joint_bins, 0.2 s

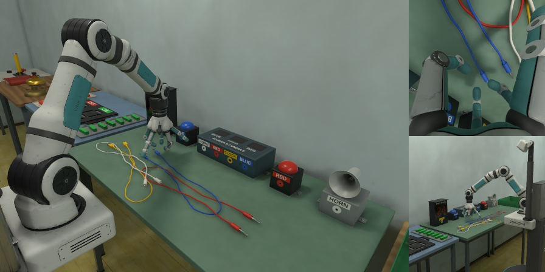R joints -24 29 99 0 52 -64, 561 226 51, 0 0 -100, 4 100 0, 44, tips 0 -30 132, 113 -37 129, 18 24 133, -18 24 133, -113 -37 129. Torso joints 562. Base. Camera -67 -646 582, 65 64 -41, 70 -71 2

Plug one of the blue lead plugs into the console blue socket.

128 134 129 128 122 126 72 128 128 128 128 128 128 128 128 128 128 128 128 128 128 128 128 128 128 128
